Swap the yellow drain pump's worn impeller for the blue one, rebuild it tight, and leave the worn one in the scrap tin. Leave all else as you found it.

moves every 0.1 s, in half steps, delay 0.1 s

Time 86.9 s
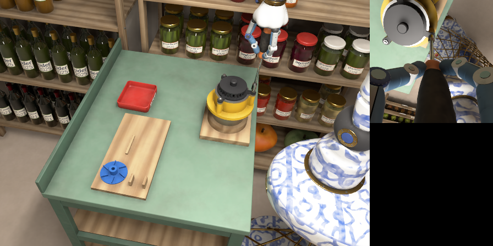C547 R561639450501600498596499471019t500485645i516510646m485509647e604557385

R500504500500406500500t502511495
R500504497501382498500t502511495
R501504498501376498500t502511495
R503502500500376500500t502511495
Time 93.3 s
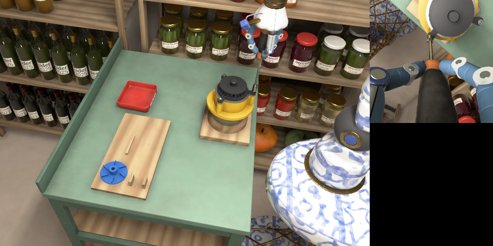C547 R561639450502600502476498597019t500485645i517510646m485509646e606557384

R500502500501376498500t502511495
R502502501500376500500t502511495
R502502501500376500500t502511495
R500502500501374498500t502511495
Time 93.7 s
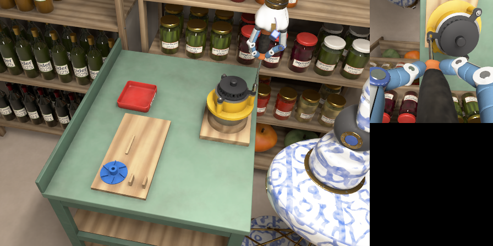C547 R562639450499600503409498542019t500485645i516510646m485509646e607557383

R499502502501374498500t502511495
R499502502501376498500t502511495
R499502502501376498500t502511495
R500502500501376498500t502511495
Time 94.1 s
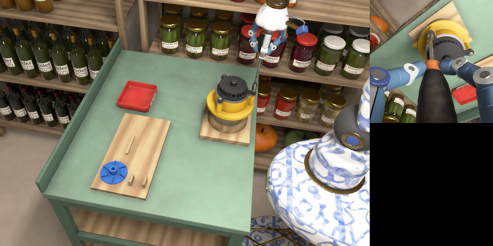C547 R561639450497600502411498455019t500485645i516510646m485509646e607557384

R500502500500376500500t502511495
R500502500500374500500t502511495
R500502500501374498500t502511495
R498502499501384498500t502511495
